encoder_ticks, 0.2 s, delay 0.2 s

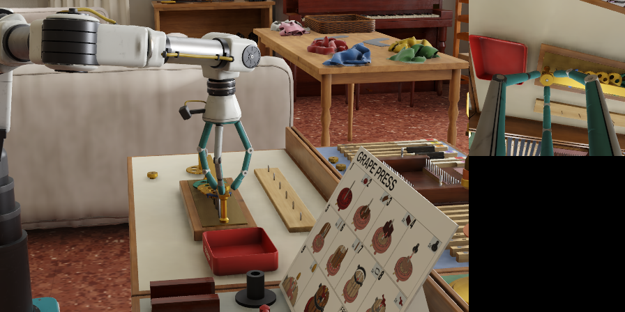R joints 121 74 -121 98 -85 81 138, 501 -405 114, 0 0 -100, 43 90 0, 34, tips 0 -23 199, 20 12 200, -20 12 199. Torso joints 256. Camera 84 -1965 616, 26 93 -26, 96 -28 -2
3420,2890,673,3168,1077,2970,3614,34,0,-23,199,20,12,200,-20,12,199,256

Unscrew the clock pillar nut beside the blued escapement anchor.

3431,2886,660,3168,1081,2967,3929,19,0,-15,199,13,7,200,-14,9,199,257
